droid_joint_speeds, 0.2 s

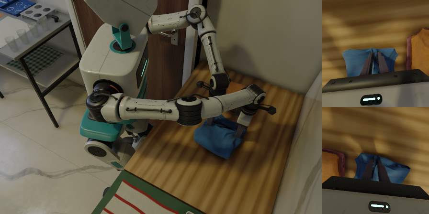R joints 100 5 -118 51 -64 76 59, 592 -72 40, 0 0 -100, -31 -95 0, 18. L joints 112 -1 -123 81 119 -64 49, 460 -26 39, 0 0 -100, 33 94 0, 20. Torso joints 292. Base. Camera 364 -786 1013, -12 63 -77, 98 18 -1

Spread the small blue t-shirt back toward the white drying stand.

[0.01, -0.04, 0.02, -0.08, 0.03, 0.07, -0.01, 0.86, 0.03, 0.02, 0.02, 0.02, 0.01, -0.03, -0.01, 0.84, 0.000, 0.000, 0.000, 0.00]
